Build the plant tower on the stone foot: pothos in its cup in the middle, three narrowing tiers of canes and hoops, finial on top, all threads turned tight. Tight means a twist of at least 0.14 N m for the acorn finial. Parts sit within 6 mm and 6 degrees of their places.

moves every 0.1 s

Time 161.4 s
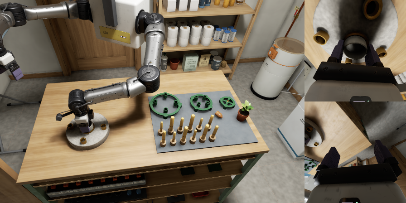C547 R340652431500600500408500539094e321617510 L423706400500600500485500599057e500650427

L500506500
L500502500
hold
hold
L500500500
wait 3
L500500500500500500514
hold
R500500501 L500500501
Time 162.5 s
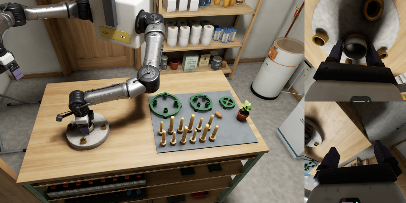C547 R340652431500600500408500539094e321617510 L423706400500600500485500599067e499650427

hold
hold
hold
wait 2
L500488500
L503478500
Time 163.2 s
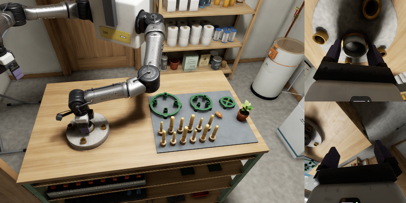C547 R340652431500600500408500539094e321617510 L423703400500600500486500599071e500650427

L515476501500501498500
L531484504500502496500
L545488508500502494500
L554490509500503493509
L558490509500503492500e547487504
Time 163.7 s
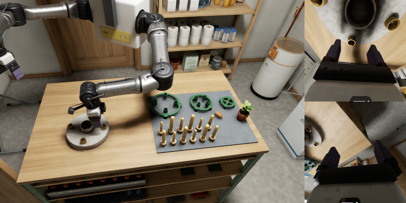C547 R340652431500600500408500539094e321617510 L443695403509600499489502599071e514645427

L559490509500503492500
L558489510500503492500
L558490510501503492500
L558490510501503492500
L558490509500503492500
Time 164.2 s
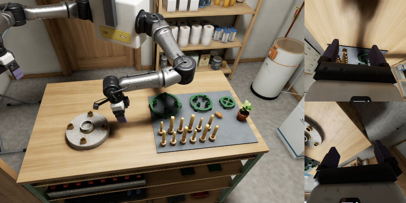C547 R340652431500600500408500539094e321617510 L473690408522598498495503600080e538639432

L558490509500503492500
L558490509500503492500
L558490509500503492500e542489524
L558490509500503492500e540488526
L558489509500503492500
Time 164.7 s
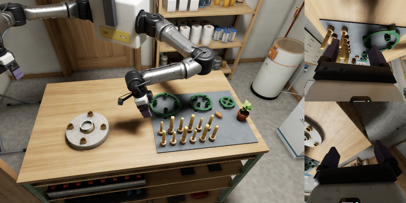C547 R340652431500600500408500539094e321617510 L502685412534594496501504600080e560634443

L558489509500503492500
L557490510500503492500
L558491510500503492500
L558492509500503492500
L558493509500502491500
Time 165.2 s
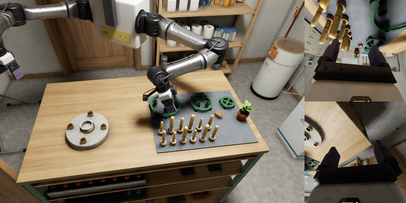C547 R340652431500600500408500539094e321617510 L532680417547588493507504600080e578632461

L557495509500502492500
L558497509500503492500
L558501509499503492500
L558504510499503492500
L558507509500503492500
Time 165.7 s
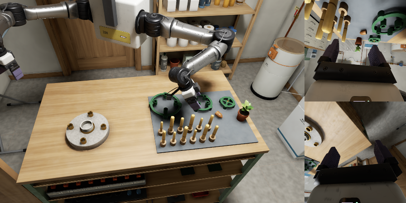C547 R340652431500600500408500539094e321617510 L562680422558581490512503599080e591631483

Re500500500 L556510509500503492500e514500538
L556513509499503492500
L555516509499503492500
L555518509500503492500
L554519508500503492500
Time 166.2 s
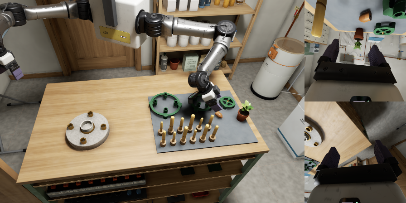C547 R340652431500600500408500539094e321617510 L591688426568572487518501598080e596630500

L553519508499503493500e504497521
L551519508499503493500e503498518
L541516507499503494500e502499513
L529512505500502496500
L515506502
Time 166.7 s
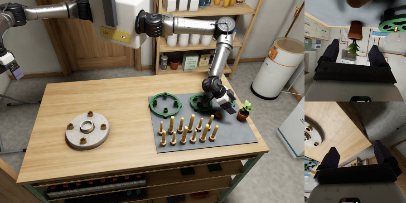C547 R340652431500600500408500539094e321617510 L612695430574565483522499597080e598628507

L505502500
hold
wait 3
L499500499
hold
hold
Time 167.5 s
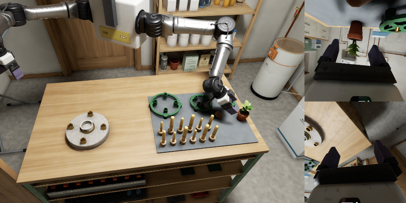C547 R340652431500600500408500539094e321617510 L612696430574565483522500597080e598628507

hold
L507506498
L513512497
L518516497
L519517497499500499500
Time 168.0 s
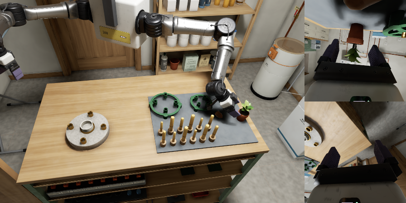C547 R340652431500600500408500539094e321617510 L618701428574565483522500597080e597628505

L519517497
L519517496
L517515497
L513512498
L507506499
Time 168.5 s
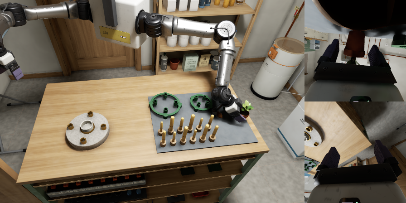C547 R340652431500600500408500539094e321617510 L626708427575564483522500597080e596630500

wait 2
L500500500500500500460
L500500500500500500460
L500500500500500500460
hold
L500500500500500500460
